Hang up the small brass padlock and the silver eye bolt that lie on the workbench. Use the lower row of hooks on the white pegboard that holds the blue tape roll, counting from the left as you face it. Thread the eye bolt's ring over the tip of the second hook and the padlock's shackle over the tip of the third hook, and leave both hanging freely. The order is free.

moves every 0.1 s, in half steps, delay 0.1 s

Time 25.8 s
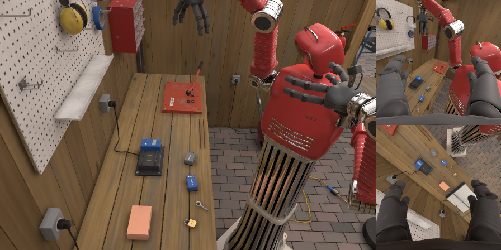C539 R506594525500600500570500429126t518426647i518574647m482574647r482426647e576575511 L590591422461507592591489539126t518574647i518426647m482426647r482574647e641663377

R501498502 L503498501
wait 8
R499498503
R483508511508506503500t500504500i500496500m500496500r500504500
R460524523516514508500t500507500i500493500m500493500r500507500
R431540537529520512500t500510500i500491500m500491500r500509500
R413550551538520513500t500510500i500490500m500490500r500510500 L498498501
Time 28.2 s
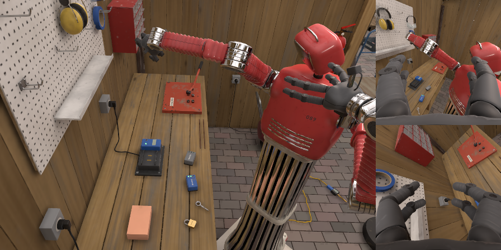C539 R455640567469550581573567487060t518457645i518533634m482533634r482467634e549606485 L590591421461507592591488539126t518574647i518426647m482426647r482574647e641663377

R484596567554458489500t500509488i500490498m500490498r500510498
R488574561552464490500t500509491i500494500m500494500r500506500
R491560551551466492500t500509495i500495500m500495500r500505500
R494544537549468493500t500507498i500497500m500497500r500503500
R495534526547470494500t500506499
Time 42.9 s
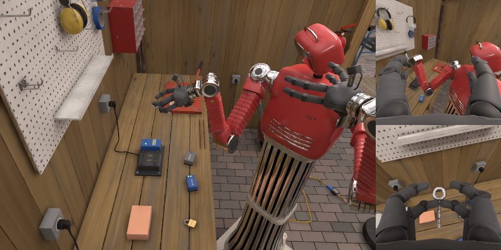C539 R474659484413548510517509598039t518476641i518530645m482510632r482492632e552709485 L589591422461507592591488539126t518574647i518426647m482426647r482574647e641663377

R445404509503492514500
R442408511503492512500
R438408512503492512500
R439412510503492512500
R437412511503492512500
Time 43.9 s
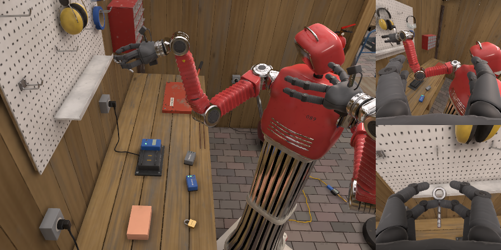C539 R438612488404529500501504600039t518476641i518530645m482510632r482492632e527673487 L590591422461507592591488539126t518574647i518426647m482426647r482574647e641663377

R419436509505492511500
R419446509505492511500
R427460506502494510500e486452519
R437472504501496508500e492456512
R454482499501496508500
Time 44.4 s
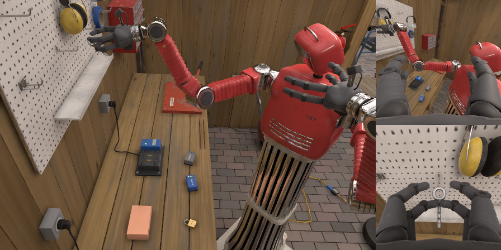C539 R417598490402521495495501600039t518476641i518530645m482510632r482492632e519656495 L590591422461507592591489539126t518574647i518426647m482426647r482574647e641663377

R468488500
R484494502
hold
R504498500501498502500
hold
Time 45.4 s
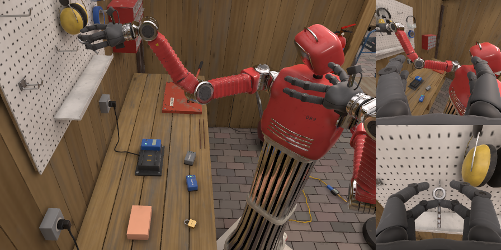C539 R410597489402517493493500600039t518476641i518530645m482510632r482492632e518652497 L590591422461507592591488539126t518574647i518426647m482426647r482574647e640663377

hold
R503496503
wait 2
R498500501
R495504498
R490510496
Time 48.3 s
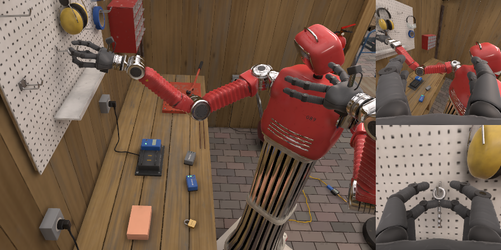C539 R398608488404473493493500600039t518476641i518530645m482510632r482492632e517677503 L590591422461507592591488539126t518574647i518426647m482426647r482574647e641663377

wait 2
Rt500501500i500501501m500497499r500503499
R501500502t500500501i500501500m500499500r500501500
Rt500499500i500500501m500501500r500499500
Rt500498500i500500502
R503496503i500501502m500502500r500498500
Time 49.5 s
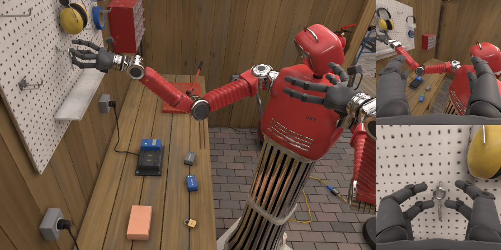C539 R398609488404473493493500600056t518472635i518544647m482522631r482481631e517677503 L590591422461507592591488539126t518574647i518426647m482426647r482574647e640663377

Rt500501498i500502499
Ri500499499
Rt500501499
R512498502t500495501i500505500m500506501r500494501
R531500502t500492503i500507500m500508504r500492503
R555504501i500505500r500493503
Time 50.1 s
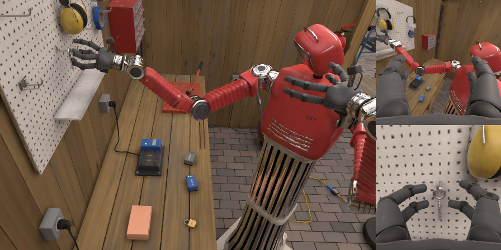C539 R399609488404473493493500600063t518472631i518551646m482528631r482472631e517677503 L590591422461507592591488539126t518574647i518426647m482426647r482574647e640663377

R579508502t500497502i500501500
R595516500499502498500i500499500
R602524495499504492500i500498500e550558464
R599534490498504486500i500497500e557548455
R597546484498504484500i500497500e564548455
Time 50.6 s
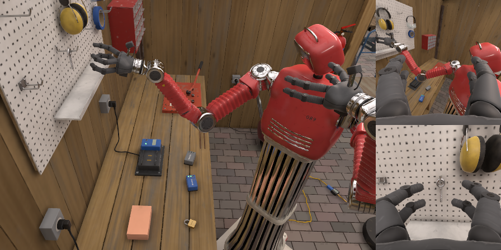C539 R419613488403475494494501600073t518466635i518555646m482534635r482465634e526692499 L590591422461507592591488539126t518574647i518426647m482426647r482574647e640663377

R592556482498506484500t500499501i500497500
R587564480498506484500i500497500
R580568478498506484500i500497500
R576570475498506484500i500497500
R576574475498506484500i500497500
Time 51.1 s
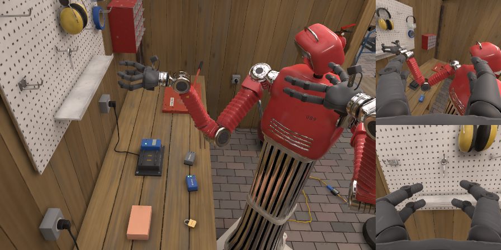C539 R442629482401489498498503600070t518464636i518550646m482534635r482465634e543705489 L590591422461507592591488539126t518574647i518426647m482426647r482574647e641663377

R572574475498504484500i500497500e567546494
R567574475498504484500i500497500e549550514
R566578475498506484500i500497500e543550526
R565582473498506484500i500496499e538550534
R562580472498504484500i500496498e533546538
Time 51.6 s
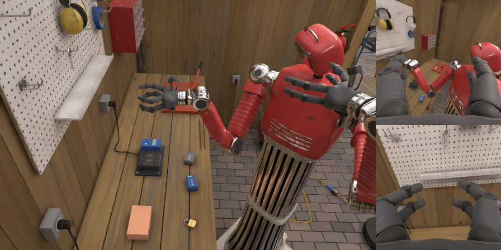C539 R461650475400504502503505600066t518464636i518546646m482534635r482465634e560718489 L590591422461507592591488539126t518574647i518426647m482426647r482574647e641663377

R558580474498504484500i500497497e533542534
R558584474498506484500i500498497e547536524
R557584475498506484500i500498497e539534527
R556586473498504484500i500498496e538530530
R554588474499504483500t500501499i500497496e528530536
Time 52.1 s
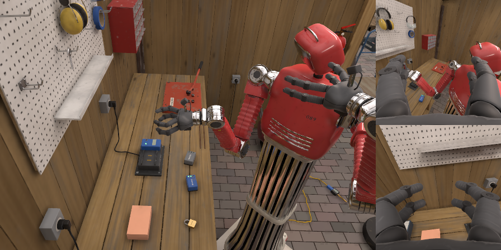C539 R477673468402518507508507599060t518464636i518541643m482534635r482465634e570728497 L590591422461507592591489539126t518574647i518426647m482426647r482574647e641663377

R552586474498504484500i500497496e517524536
R550588475498506484500i500498496e514524535
R550590475498506484500i500498497e518520529
R548588474498504486500i500498497e520516527
R546592475498504484500e524514522
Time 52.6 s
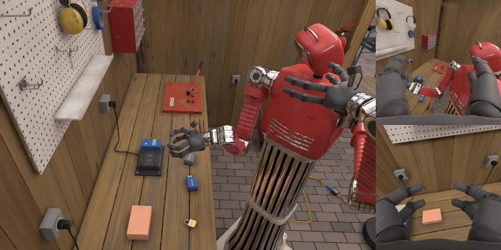C539 R491698461406532511514507599055t518465635i518536636m482534635r482465634e576735506 L590591422461507592591489539126t518574647i518426647m482426647r482574647e641663377

R543590478498506484500e518512518
R543594478498506484500e516510517
R540594477499504483500e513508516
R538596478499504483500e515506511
R535594479498504484500e513506510
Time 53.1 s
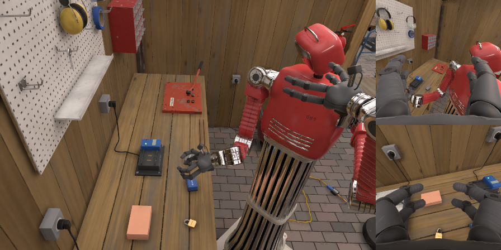C539 R502724454412545514519506598053t518465635i518535635m482534635r482465634e580738512 L590591422461507592591489539126t518574647i518426647m482426647r482574647e641663377

R535598479498506484500e509504507
R531596481498506484500e509502505
R529598482498504484500e506502504
R525598483498504484500e501502502
R523602486498506484500e499500498
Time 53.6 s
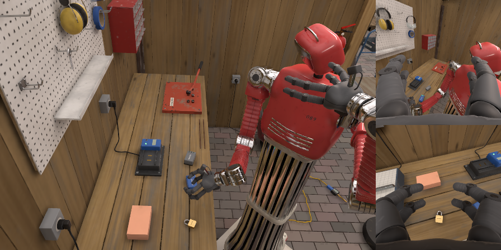C539 R511751449420557518525504597053t518465635i518535635m482534635r482465634e583739513 L590591422461507592591489539126t518574647i518426647m482426647r482574647e641663377

R519602488498506484500e496498495
R515602489498504484500e495496493
R510598492498504486500e490494491
R504598494497506486500e482492488
R499586498497504486500e481492486
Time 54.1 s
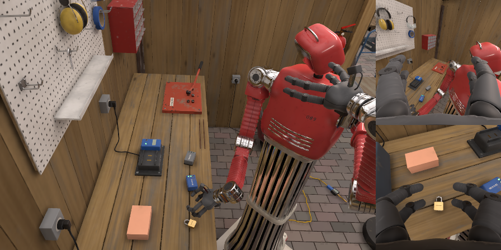C539 R516779446430568521530502595053t518465635i518535635m482534635r482465634e582738512 L590591422461507592591489539126t518574647i518426647m482426647r482574647e641663377

R496574502497504488500e488494486
R496558502498502490500e492494486
R496542502499502492500
R496524502
hold
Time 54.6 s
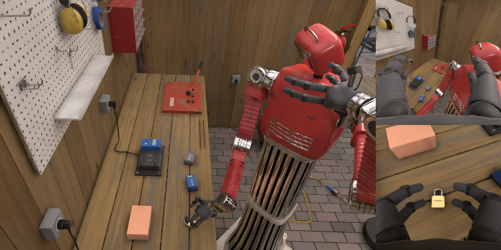C539 R515799445438575523534500594053t518465635i518535635m482534635r482465634e578736508 L590591422461507592591488539126t518574647i518426647m482426647r482574647e641663377

hold
hold
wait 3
R500498500
R499500498
hold
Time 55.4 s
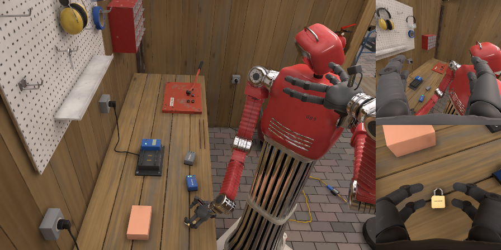C539 R515800445438575523534500594053t518465635i518535635m482534635r482465634e578736507 L590591422461507592591489539126t518574647i518426647m482426647r482574647e641663377

hold
R503496501
R501498502t500501498i500499498m500499498r500501498
R497510503t500502500i500496499m500497499r500504499
R493524503t500500499i500499499m500500499r500501499
R493536503499500498500t500500499i500500499m500500499
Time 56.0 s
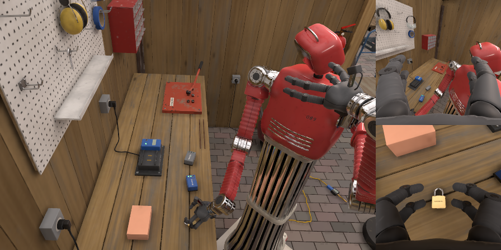C539 R514801445438575523534500594051t518466633i518533633m482533633r482467633e578735507 L590591422461507592591489539126t518574647i518426647m482426647r482574647e641663377

R494538502
R496534502
R501526502
R501520502
R501516502
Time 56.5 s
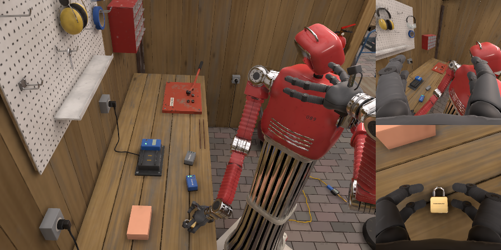C539 R513811446439576523534500594051t518466632i518533632m482533632r482467633e576733503 L590591422461507592591489539126t518574647i518426647m482426647r482574647e641663377

R501512502
R500510500
hold
hold
hold
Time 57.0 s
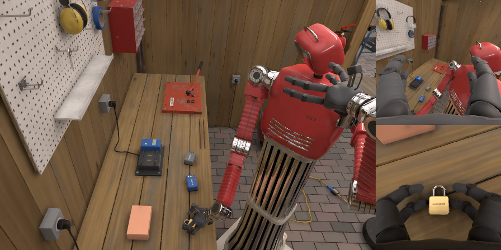C539 R513815446439576523534500594051t518466632i518533632m482533632r482467633e575731500 L590591422461507592591489539126t518574647i518426647m482426647r482574647e641663377

hold
Rt500503498i500497498m500497498r500503498
Rt500507498i500493498m500494498r500506498
Rt500510499i500491499m500491499r500509499
Rt500502500i500498499m500498499r500502499
Rt500508496i500486494m500485494r500514494
Rt500515492i500476487m500475487r500525487
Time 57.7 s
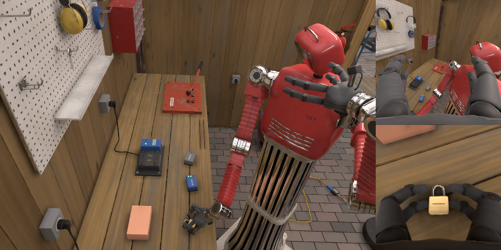C539 R513815446439576522534500594036t518474631i518526631m482527631r482473631e575732500 L590591422461507592591489539126t518574647i518426647m482426647r482574647e641663377

Rt500521489i500470481m500468480r500532479
Rt500514494i500480489m500469481r500531481
Rt500503501i500496502m500472484r500528484
Rt500488507i500518512m500497501r500504501
Rt500488506m500496501r500505501
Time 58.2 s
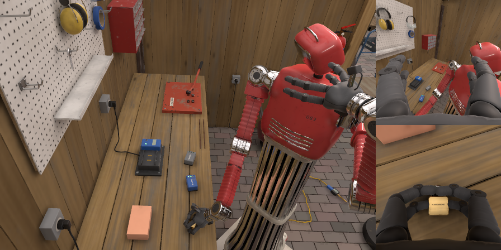C539 R513815446439576522534500594000t518490624i518503620m482525629r482475630e575732500 L590591422461507592591488539126t518574647i518426647m482426647r482574647e641663377

Rm500495501
Rt500497502r500507500
Rm500493499r500508499
Rm500492499r500509498
R502496504m500491498r500509497
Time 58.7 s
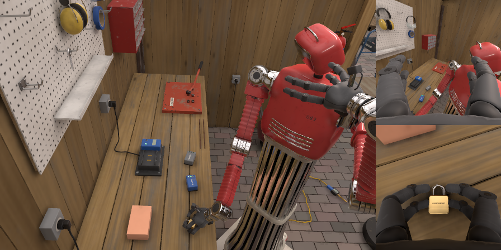C539 R513814445439576522534500594027t518478631i518521630m482526632r482474633e575732500 L590591422461507592591489539126t518574647i518426647m482426647r482574647e641663377

R502488504m500490497r500510496
R501476502
R500462500m500489496r500511496e500512522
R501458502m500488495r500511495e500512522
R501462502r500512495e502508516
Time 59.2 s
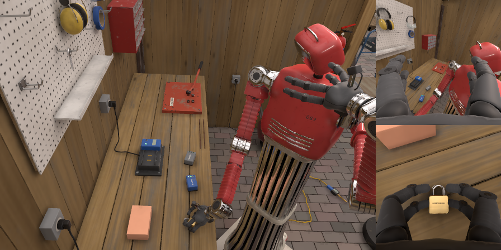C539 R513809446439576522534500594027t518478631i518521630m482526633r482475633e576733503 L590591422461507592591489539126t518574647i518426647m482426647r482574647e641663377

R502470499m500487494r500513494
Rr500513494
R501494502m500486494r500514494
Rm500485493r500514493
Rr500515493
Rm500484492r500515492
R503482501499500503500m500484492r500516492
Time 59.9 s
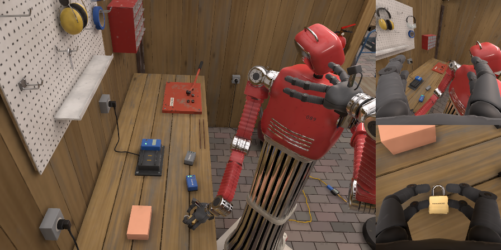C539 R513805446439576522534500594027t518478631i518521630m482525632r482475632e576735506 L590591422461507592591488539126t518574647i518426647m482426647r482574647e641663377

R501462502500500504500
R499436507502498506500m500483492r500517492
R496414512503498507500m500483491r500517491
R495402519502500510500m500482491r500518491e498512531
R490394523503500512500
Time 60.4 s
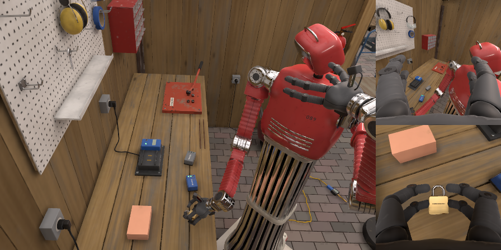C539 R512793447436573522533500594027t518478631i518521630m482525631r482475631e578737510 L590591422461507592591488539126t518574647i518426647m482426647r482574647e641663377

R488394529503498512500m500481491r500519491e507510523
R485396532505498511500m500481490e514508518
R484398535505500511500m500480490r500520491e508506514
R482398535503500514500r500520490e510506509
R479400539503500514500m500479490r500521490e514504507
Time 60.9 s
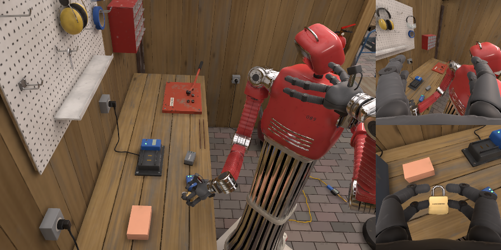C539 R508765454428566523532501595027t518478631i518521630m482525631r482475631e579739517 L590591422461507592591489539126t518574647i518426647m482426647r482574647e641663377

R478400541505498511500m500479489e516502502
R479398543505498511500r500522490e511502500
R479402543503500512500m500478489r500522489e511500495
R475402545503500514500r500523489e497498497
R473402546503498514500m500477489e499498492
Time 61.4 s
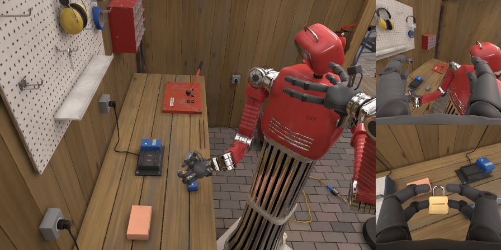C539 R502739465422558524530502595027t518478631i518521630m482525631r482475631e582740517 L590591422461507592591489539126t518574647i518426647m482426647r482574647e641663377

R472402548505498511500m500477488r500524488e494496490
R472406548505500511500e479494491
R472406548503500512500m500476488e483492485
R472408548503500512500r500525488e485492480
R470408549503500512500m500475487r500525487
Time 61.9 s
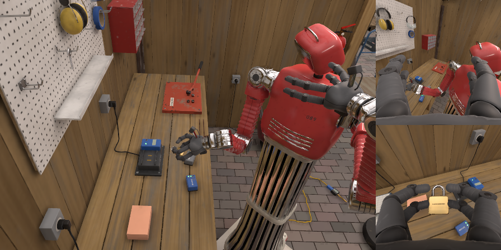C539 R494714478416548524528502596027t518478631i518521630m482525631r482475631e579739514 L590591422461507592591489539126t518574647i518426647m482426647r482574647e641663377

R468408550503498514500r500526487
R467408552503498512500
R467410552505500511500m500474487
R466408553505500511500m500474486r500527486
R465410551503498512500m500473486
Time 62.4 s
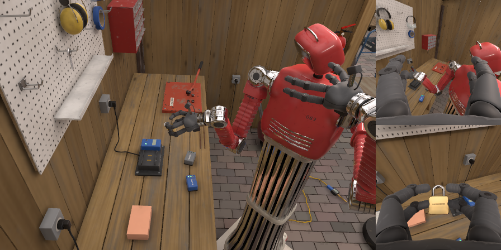C539 R485689491411538524527502596027t518478631i518521630m482525631r482475631e567735511 L590591422461507592591488539126t518574647i518426647m482426647r482574647e641663377

R463408552503498512500e452470478
R461412553503498512500r500528485e454466478
R461412553503500512500m500472485
R460412555503500512500r500529485
R457412554505498511500
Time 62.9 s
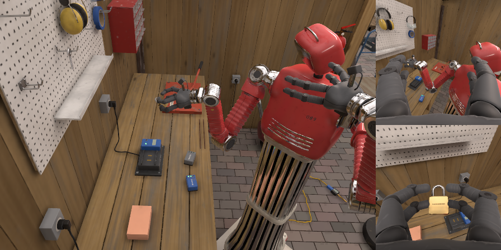C539 R475666504407528524526502597027t518478631i518521630m482525631r482475631e552726508 L590591422461507592591489539126t518574647i518426647m482426647r482574647e641663377

R457412554505498511500m500471484r500529484
R457416554503500512500
R455414553503500514500
R450416553503498514500
R450420553503498512500
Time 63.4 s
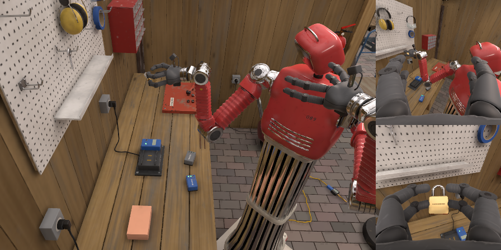C539 R462643518405518524525502597027t518478631i518521630m482525631r482475631e534713510 L590591422461507592591489539126t518574647i518426647m482426647r482574647e641663377

R448420552503498512500r500529483
R447420550503498512500
R442424549503498512500
R438426549503498512500
R433428547503498512500
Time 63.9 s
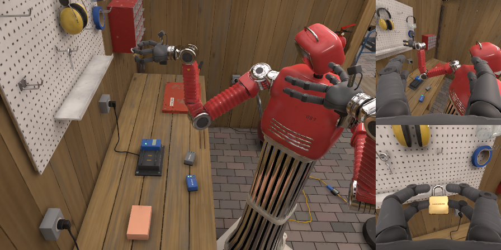C539 R447623532403507523523501597027t518478631i518521630m482525631r482475631e520698517 L590591422461507592591489539126t518574647i518426647m482426647r482574647e641663377

R432432545503498512500
R427438538503498512500
R427446532505500511500m500471483r500529482
R428456525505500511500
R435470516502498510500
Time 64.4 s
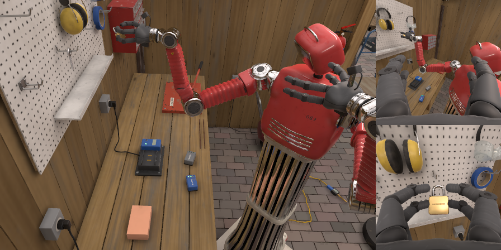C539 R427606543402497522522501598027t518478631i518521630m482525631r482475631e512684525 L590591422461507592591489539126t518574647i518426647m482426647r482574647e641663377

R447482509
R462488503502498506500
R480492499m500470483
R494496500501500502500
hold
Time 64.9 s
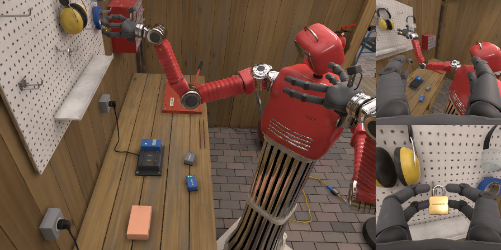C539 R414601545403491521521500598027t518478631i518521630m482525631r482475631e509679528 L590591422461507592591488539126t518574647i518426647m482426647r482574647e641663377

Rr500530482
Rr500530482
Rr500530481
Rm500470482
R505496502
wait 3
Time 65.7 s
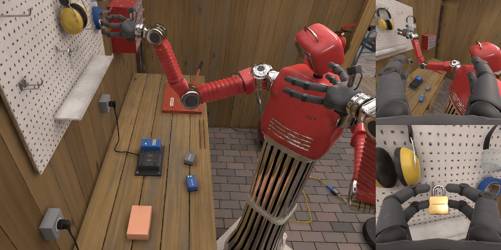C539 R414601545403491521521500598027t518478631i518521630m482525631r482475631e509679528 L590591422461507592591488539126t518574647i518426647m482426647r482574647e641663377

R496496502
R490496502
R484498502
R480500504
R479502502
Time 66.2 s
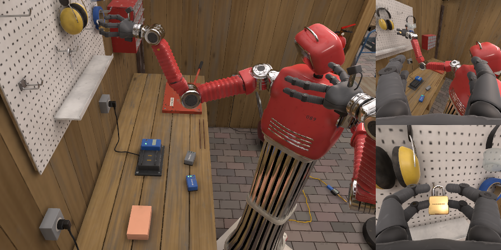C539 R411602545403491521521500598027t518478631i518521630m482525631r482475631e509678528 L590591422461507592591489539126t518574647i518426647m482426647r482574647e641663377

R482504503
R486510502
R488516503501500502500
R490518502502500506500
R490518502503500512500
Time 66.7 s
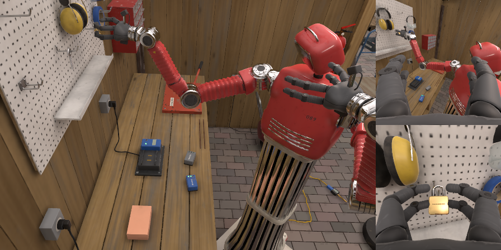C539 R407605545403490521521500598027t518478631i518521630m482525631r482475631e509678529 L590591422461507592591488539126t518574647i518426647m482426647r482574647e641663377

R488516503503500518500
R486514502505500524500
R484512502506500526500
R484508502506500526500
R484506502504500526500
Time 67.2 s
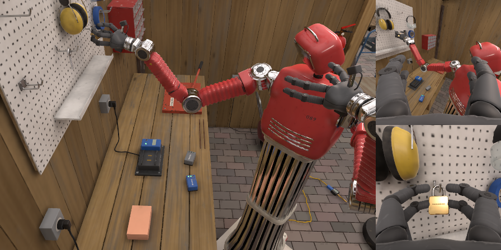C539 R402609545406472520521500598027t518478631i518521630m482525631r482475631e511687532 L590591422461507592591488539126t518574647i518426647m482426647r482574647e641663377

R484506502504500524500
R488504503503500518500
R493502503503500514500
R498498501
hold
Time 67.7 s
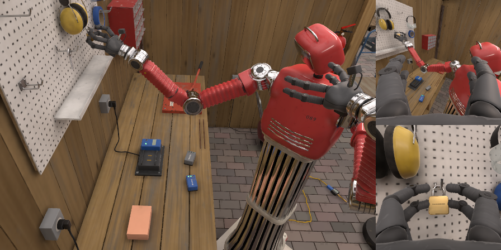C539 R398611545413455519521500598027t518478631i518521630m482525631r482475631e513690531 L590591422461507592591488539126t518574647i518426647m482426647r482574647e641663377

hold
hold
R503498503t500495500i500505501m500474483r500525483
R502500504t500492500i500509501m500478485r500522485
Rt500490501i500511502m500481488r500518488
R503498501t500489506i500512506m500484496r500516496
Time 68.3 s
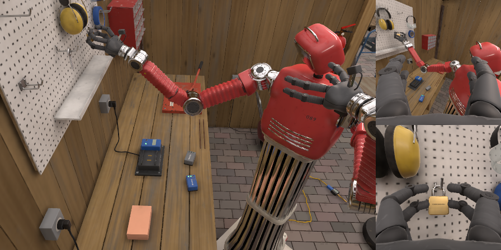C539 R399611545413455519521500598035t518474631i518525631m482525630r482475630e513690531 L590591422461507592591488539126t518574647i518426647m482426647r482574647e641663377

Rt500491509i500510509m500485503r500515503
Ri500507507m500488505r500512505
Rt500498503m500491505r500509505
Rm500494503r500507503
Rt500499500m500496502r500505502
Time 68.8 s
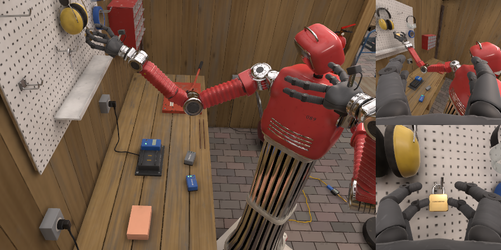C539 R399611545413455519521500598061t518462640i518539640m482525638r482474638e513690531 L590591422461507592591488539126t518574647i518426647m482426647r482574647e641663377

Rt500499500m500498501r500502501
Rt500500499m500501500r500499500
R505496502t500501500m500503500r500497500
R523498504t500500501m500505499r500495499
R545500503t500499501m500508499r500493499
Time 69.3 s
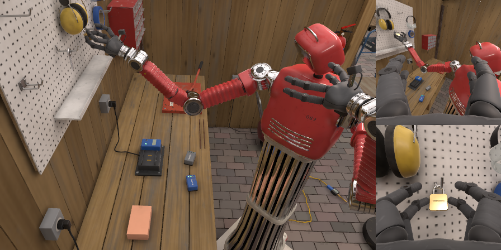C539 R399611545413455519521500598062t518462639i518539640m482528641r482472641e513690531 L590591422461507592591488539126t518574647i518426647m482426647r482574647e641663377

R572504503m500509499r500491499
R590508502m500507500r500492500e532564515
R600512502m500505500r500495500e539568510
R600512502
R590510502
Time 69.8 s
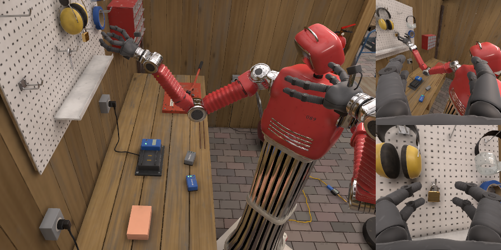C539 R417613545413455518520500598063t518461640i518539640m482538640r482462640e520704535 L590591422461507592591489539126t518574647i518426647m482426647r482574647e641663377

R572508503
R553506502
R538502502
R520500502
hold
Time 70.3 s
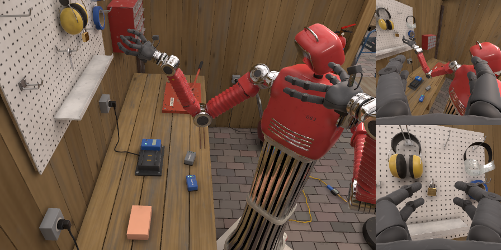C539 R435616545413455518521500598063t518461640i518539640m482539640r482461640e526713538 L590591422461507592591489539126t518574647i518426647m482426647r482574647e641663377

R503498501
hold
hold
hold
hold
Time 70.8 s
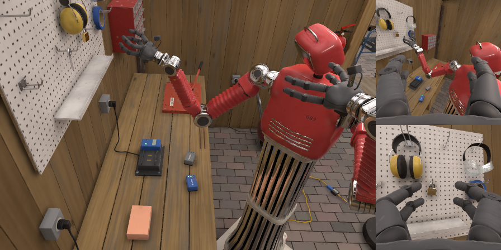C539 R436616545413455519521500598063t518461640i518539640m482539640r482461640e527714538 L590591422461507592591489539126t518574647i518426647m482426647r482574647e641663377

hold
hold
hold
